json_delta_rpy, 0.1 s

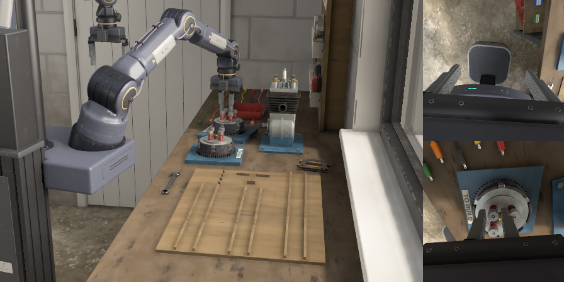R 633 -358 96, 0 0 -100, -3 -100 0, 25. L 377 -20 291, 0 0 -100, 0 -100 0, 110. Base. Camera -1390 -1011 668, 90 31 -31, 33 -94 0

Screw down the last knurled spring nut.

{"right": {"position": {"x": 0.3, "y": -0.1, "z": 0.3}, "rotation": {"roll": 0.0, "pitch": 0.0, "yaw": 12.0}}}
